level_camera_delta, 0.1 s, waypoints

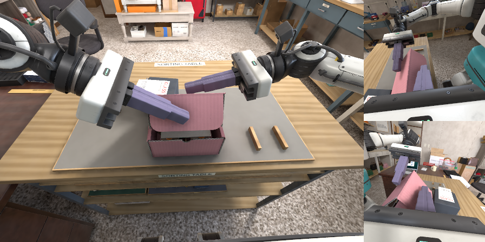R 21 239 307, -97 26 -5, -6 0 100, 0. L -1 233 206, 82 57 4, 5 0 -100, 0. Base. Head -3 50. Camera 413, 0 77 64, 100 0 0

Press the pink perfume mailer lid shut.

R500501499498501500500 L500500500500499501500 B500500500 E500500
